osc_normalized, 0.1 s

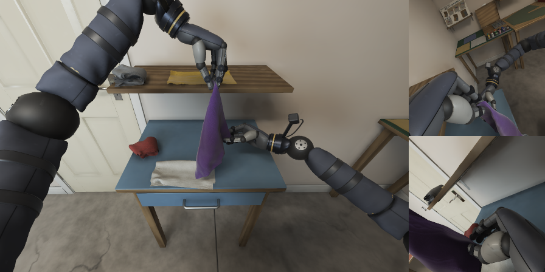R 556 -75 995, -18 97 -14, 98 18 0, 6, tips 15 35 124, 21 55 126, 4 58 125, -12 61 121, -27 60 109. L 528 -26 1191, -18 -17 -97, -18 97 -14, 0, tips 14 -38 125, 21 -51 126, 4 -48 126, -13 -47 122, -27 -49 109. Base. Head 0 38. Camera 137 0 1329, 79 0 -62, 0 -100 0

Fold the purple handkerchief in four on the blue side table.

[-0.004, -0.003, 0.000, 0.000, 0.000, 0.000, 1.00, 0.000, 0.011, 0.000, 0.000, 0.000, 0.000, 0.000, -0.010, 0.000, 0.000, -0.008, 0.000, 0.000, -0.010, 0.000, 0.000, 0.000, 0.000, 0.000, 0.000, 0.000, 1.00, 0.000, 0.000, 0.000, 0.000, 0.000, 0.000, 0.000, 0.000, 0.000, 0.000, 0.000, 0.000, 0.000, 0.000, 0.000, 0.000, 0.000, 0.000, 0.000, 0.000]
